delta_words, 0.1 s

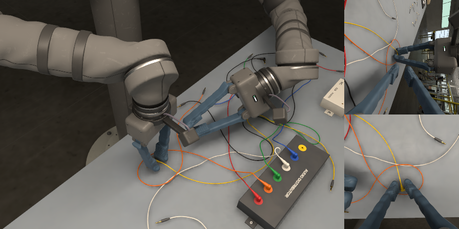R -34 576 380, 2 100 -2, -58 0 -82, 14. L 44 527 429, -85 42 -32, -48 -87 15, 14. Camera 594, 0 75 66, 100 0 0

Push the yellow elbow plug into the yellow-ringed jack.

R left 2 up 2 away 1 tipaway 0 open 1 L right 0
